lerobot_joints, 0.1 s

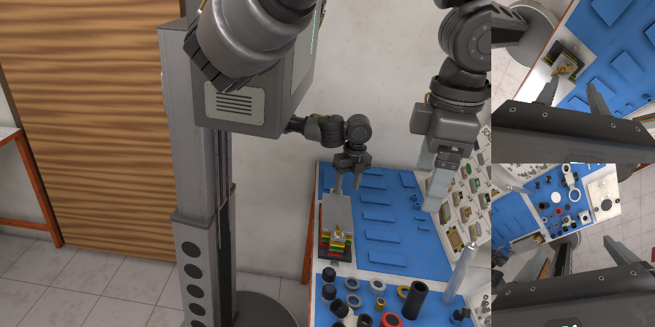R joints 133 34 -123 138 -60 19 -171, 381 -239 481, 0 0 -100, 0 -100 0, 110. L joints -20 8 -12 123 23 -102 117, 271 254 110, 0 -3 -100, 82 58 -2, 53. Torso joints 929. Base. Camera 267 -738 775, -28 80 -53, 94 34 1
{"right_j1.pos": 133.1, "right_j2.pos": 34.4, "right_j3.pos": -123.1, "right_j4.pos": 138.4, "right_j5.pos": -60.2, "right_j6.pos": 18.6, "right_j7.pos": -171.4, "right_grip.pos": 100, "left_j1.pos": -20.3, "left_j2.pos": 7.9, "left_j3.pos": -12.1, "left_j4.pos": 122.8, "left_j5.pos": 22.7, "left_j6.pos": -101.9, "left_j7.pos": 117.2, "left_grip.pos": 48, "t1.pos": 928.8, "forward.pos": 0.0, "left.pos": 0.0, "turn_left.pos": 0.0}

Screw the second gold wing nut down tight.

{"right_j1.pos": 133.2, "right_j2.pos": 34.4, "right_j3.pos": -123.1, "right_j4.pos": 138.5, "right_j5.pos": -60.2, "right_j6.pos": 18.6, "right_j7.pos": -171.2, "right_grip.pos": 100, "left_j1.pos": -24.0, "left_j2.pos": 8.0, "left_j3.pos": -12.1, "left_j4.pos": 125.0, "left_j5.pos": 23.7, "left_j6.pos": -100.9, "left_j7.pos": 119.1, "left_grip.pos": 49, "t1.pos": 928.8, "forward.pos": -0.2, "left.pos": 0.0, "turn_left.pos": 0.0}
